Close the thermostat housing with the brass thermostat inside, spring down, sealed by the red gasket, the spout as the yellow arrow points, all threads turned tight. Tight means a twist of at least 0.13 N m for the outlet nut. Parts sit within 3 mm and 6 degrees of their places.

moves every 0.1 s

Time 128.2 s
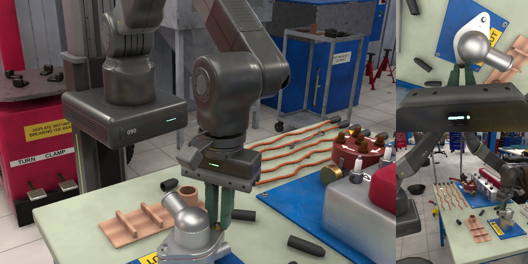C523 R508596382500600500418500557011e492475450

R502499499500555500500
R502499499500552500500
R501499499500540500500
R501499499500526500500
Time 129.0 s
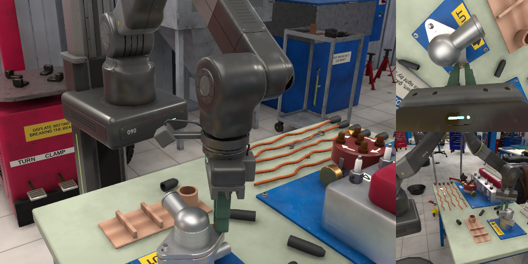C523 R509596381500600500500500600011e493476449

R500499499500533499500
R500499498500544500510
R500499499500531500505
hold
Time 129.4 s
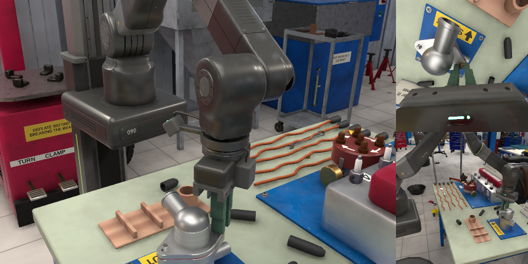C523 R509596380499600500546500589011e493477448

hold
hold
hold
R500499501500496500500
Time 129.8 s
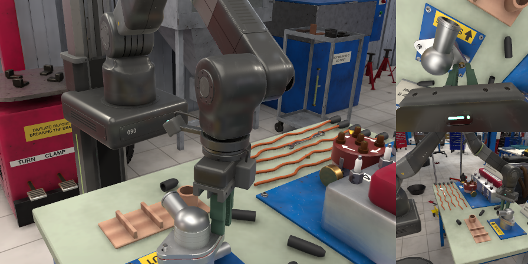C523 R509596380500600500545500590016e493477448

R500499502500477500500
R500499503500459500500
R500499503500462500500
R500499503500474500500
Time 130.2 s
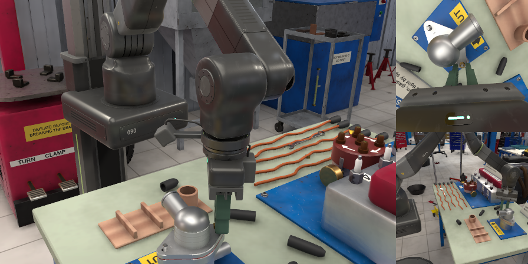C523 R509596381499600500497500600016e493477449

R500500502500481499500
R500500502500482499500
R499499502500482500500
R499499503500480500500
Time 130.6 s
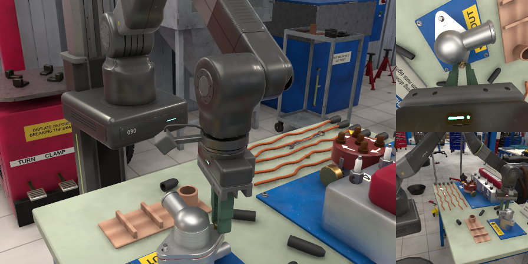C523 R509596381500600500469500595016e493476449

R499499503500467500500
R499499503500453500500
R498499503500446500500
R497499503500445500500
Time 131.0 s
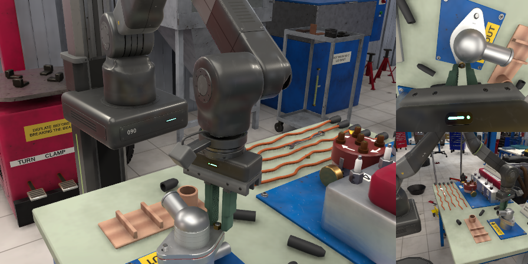C523 R508596382500600500414500552016e492476449

R497499502500445500500
R497499502500449500484
R498500501500468500500
hold
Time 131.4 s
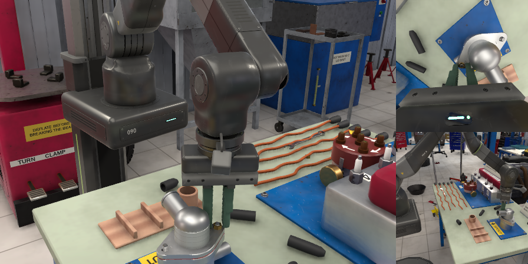C523 R507596382500600500400500495014e492475449

R500499501
R500499501500500500500
hold
R500499501500504500500
R501499501500523500500
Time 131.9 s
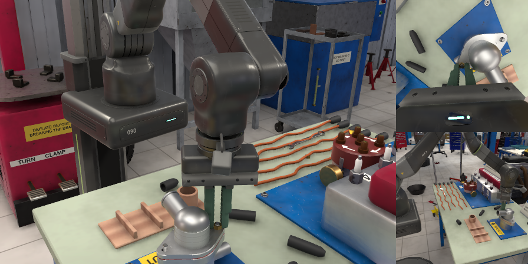C523 R507596382500600500400500495011e492475449

R502499501500544500500
R502499500500553500500
R502499500500555500500
R502499499500555500500
